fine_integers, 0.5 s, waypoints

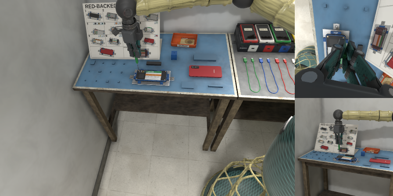R 863 -18 965, 0 0 -100, 40 -92 0, 6. Base. Camera 271 425 1585, 46 -37 -81, -72 -69 -9
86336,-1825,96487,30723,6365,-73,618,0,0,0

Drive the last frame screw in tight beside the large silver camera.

86308,-1792,96531,23632,20762,-97,0,-2,1,4
